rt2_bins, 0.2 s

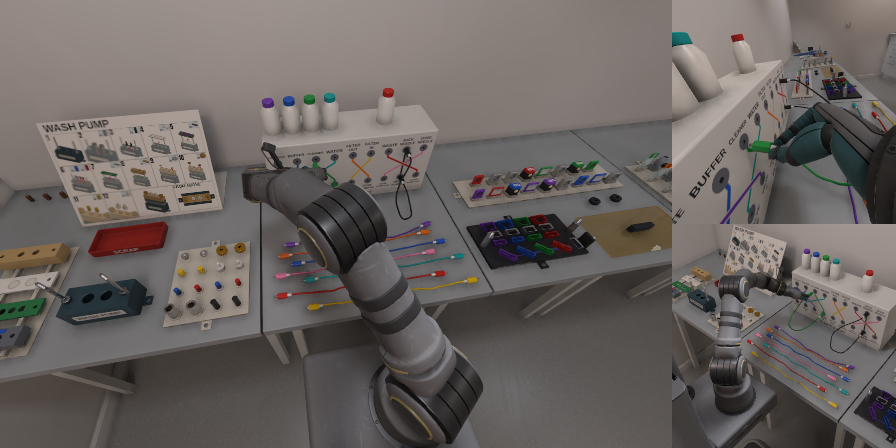R 603 97 176, 80 -15 -58, -19 -98 0, 0, tips 12 29 105, 14 44 106, 5 37 57. Base. Head -10 51. Camera 15 146 675, 62 -11 -78, -17 -98 0

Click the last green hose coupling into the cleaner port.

0 130 125 129 128 128 128 255 128 128 128 128 128 128 128 128 128 128 128 128 128 128
